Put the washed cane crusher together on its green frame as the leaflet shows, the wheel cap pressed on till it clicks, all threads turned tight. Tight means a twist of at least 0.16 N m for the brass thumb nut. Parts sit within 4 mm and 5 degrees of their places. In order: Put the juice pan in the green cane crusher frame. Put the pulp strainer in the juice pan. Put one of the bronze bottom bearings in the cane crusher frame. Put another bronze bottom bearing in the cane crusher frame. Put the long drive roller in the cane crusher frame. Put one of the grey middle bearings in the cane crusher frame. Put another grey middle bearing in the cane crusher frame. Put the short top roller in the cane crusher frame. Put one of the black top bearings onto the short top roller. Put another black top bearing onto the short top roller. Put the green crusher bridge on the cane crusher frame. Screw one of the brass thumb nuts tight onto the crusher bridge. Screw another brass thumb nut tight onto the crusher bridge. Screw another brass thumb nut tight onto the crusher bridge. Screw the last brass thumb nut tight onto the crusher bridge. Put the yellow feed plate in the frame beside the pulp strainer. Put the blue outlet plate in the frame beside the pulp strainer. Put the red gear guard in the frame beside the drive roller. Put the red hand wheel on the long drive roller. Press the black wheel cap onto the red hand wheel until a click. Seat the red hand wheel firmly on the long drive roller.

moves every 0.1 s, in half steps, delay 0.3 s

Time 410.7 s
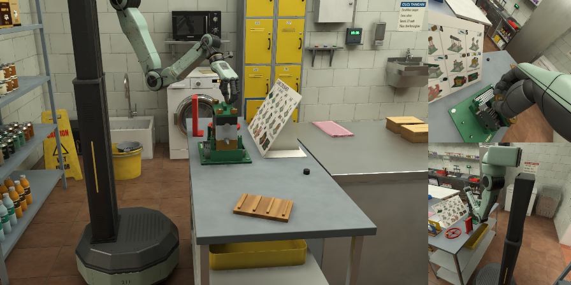C519 R516593660500600500547500412014t526540647i531568648m508577650r487551568e432582716

Ri499489496m498482493
Rt490514494i498488495m498482492
R487500503t493513494m499482492
R494500501t493503499i499494498m500488495r500499502
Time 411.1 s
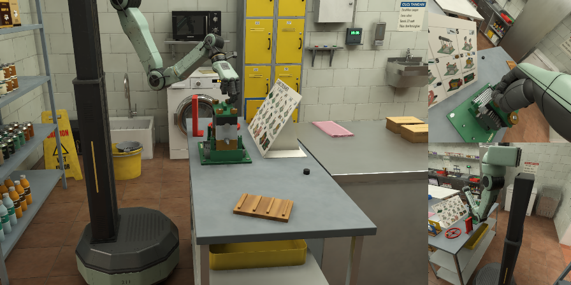C519 R517593659501600501541500409000t534558642i530567648m508572649r487551568e433581716

R500500500502500500500t491485504i501506500m500501498r500497507
R500500502t489473507i501514502m500510500r500498508
Rt488472507i501515502m500512501r500499507
R495502505t486470506m500509501r500500506
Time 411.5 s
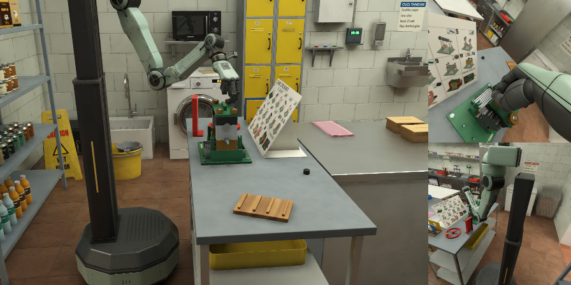C519 R517593658501600501541500409000t533557642i530567648m508571649r487550570e434581716

R490504508500498502500t484467505m500503500
R486504509500486502500t482465505
R479506510500474502500t480463504
R485500503500468500500t488484500
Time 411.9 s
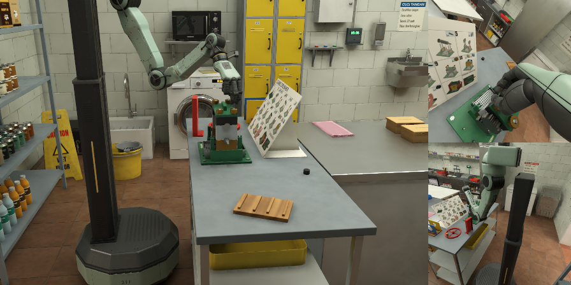C519 R518592658502600501540500408013t530550644i531582650m508583650r487549579e435580715

R494502501500468500500t503507500
R498502500500470500500t508515500
R496502501500466500500t508514500
R496500501500448500500t504508500
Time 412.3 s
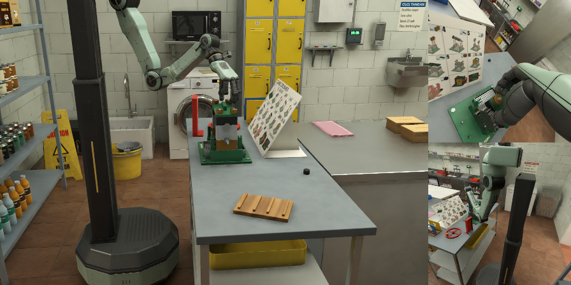C519 R515593659501600500559500419048t512515649i531582650m508583650r487549580e430582715

R498498502500432500500
R498498500502446500500
R500500498502476498500
hold
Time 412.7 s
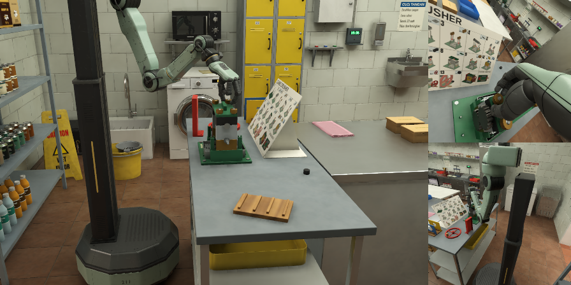C519 R515593659500600500585500447034t519530649i531582650m508583650r487549580e427582712

hold
hold
hold
R498500498
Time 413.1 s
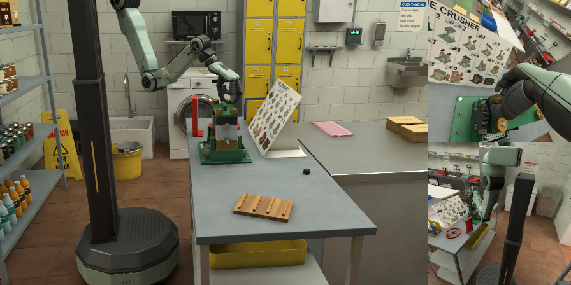C519 R515593659500600500590500457033t519530649i531582650m508583650r487549580e427582710

R498500498
hold
hold
Rt500502500i500497500m500498500
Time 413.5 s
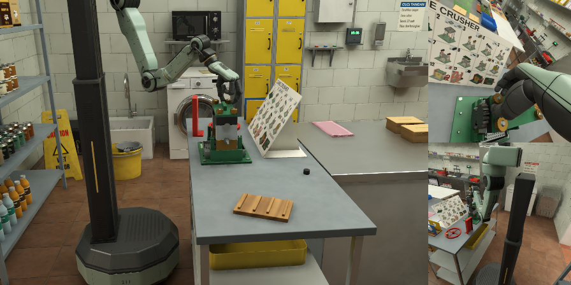C519 R515593659500600501590500456033t519530649i531582650m508583650r487549580e427582710

Rt500504500i500494500m500495500
Rt500504500i500494500
Rt500505500i500494500m500495500
Rt500504500m500495500
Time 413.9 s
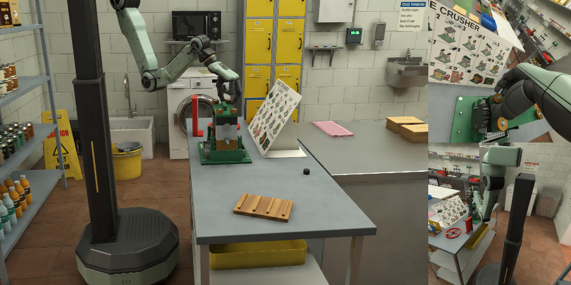C519 R515593659500600501590500456029t520532649i531579650m508581650r487549580e427582710

Rt500499500i500499499m500495500
Rt500503499i500496499m500499500
Rt501517495i498490497m500494497r500500498
Rt503527491i498485496m499490495r500500496
